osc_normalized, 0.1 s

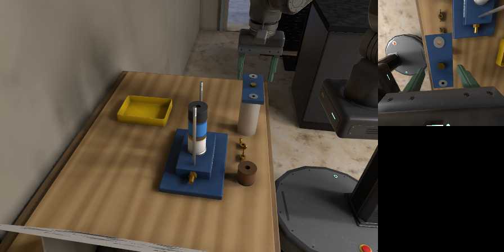R 466 147 1008, 0 -1 -100, 100 -9 0, 72. Base. Camera 592 883 1408, 6 -78 -62, -100 -8 0

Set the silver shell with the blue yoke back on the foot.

[-0.002, 0.002, -0.087, 0.000, 0.000, 0.000, -0.30, 0.000, 0.000, 0.000]
